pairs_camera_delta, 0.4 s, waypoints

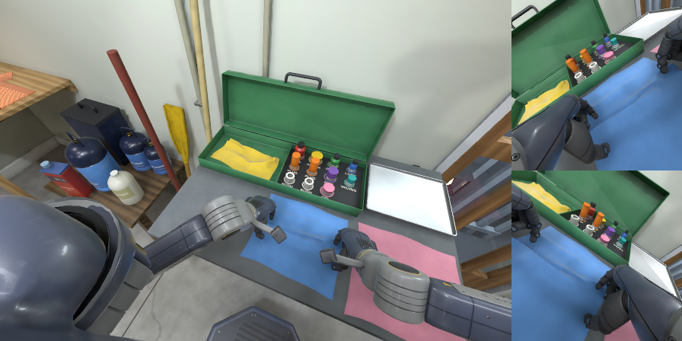R 212 219 558, -14 60 79, 30 -73 61, 32, tips 15 14 124, 15 79 125, 6 43 74, -10 40 66, -21 39 59. L 32 159 609, 14 69 71, -46 68 -57, 32, tips 15 -14 124, 15 -79 125, 6 -44 74, -10 -40 66, -21 -39 59. Base. Head 22 50. Camera 588, 0 -64 -77

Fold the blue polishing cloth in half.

R: position x=+1 y=-1 z=+1 grip=-1 thumb thumb_x=+0 thumb_y=+0 thumb_z=+0 index index_x=+0 index_y=+0 index_z=+0 middle middle_x=+0 middle_y=+0 middle_z=+0 little little_x=+0 little_y=+0 little_z=+0 | L: position x=+1 y=+0 z=+1 grip=-1 thumb thumb_x=+0 thumb_y=+0 thumb_z=+0 index index_x=+0 index_y=+0 index_z=+0 middle middle_x=+0 middle_y=-1 middle_z=+0 ring ring_x=+0 ring_y=+0 ring_z=+0 little little_x=+1 little_y=+0 little_z=+0 | base forward=+0 left=+0 turn_left=+0.0
